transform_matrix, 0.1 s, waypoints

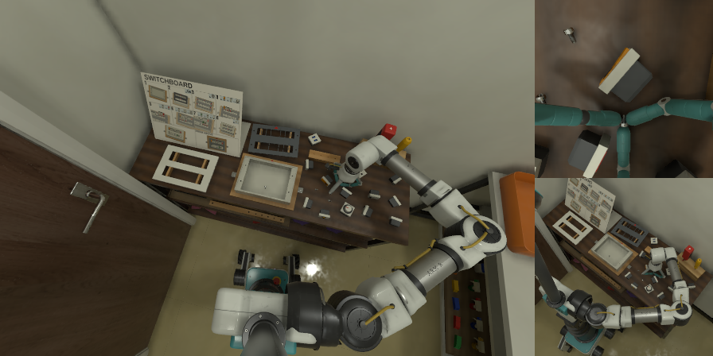R 525 -280 -21, 0 0 -100, 78 -63 0, 8, tips 0 -10 166, 9 5 167, -10 5 168. Base. Camera 162 -4 953, 36 4 -93, 9 -100 -1
matrix: 0.628 0.778 0.002 0.525 0.778 -0.628 -0.001 -0.280 0.000 0.002 -1.000 -0.021; gripper: 0.008; thumb: 0.000 -0.010 0.166; index: 0.009 0.005 0.167; middle: -0.010 0.005 0.168
base: 0.000 0.000 0.000

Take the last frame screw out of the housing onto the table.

matrix: 0.622 0.783 -0.002 0.525 0.783 -0.622 -0.002 -0.280 -0.003 -0.001 -1.000 -0.020; gripper: 0.021; thumb: 0.000 -0.017 0.167; index: 0.014 0.008 0.167; middle: -0.014 0.008 0.168
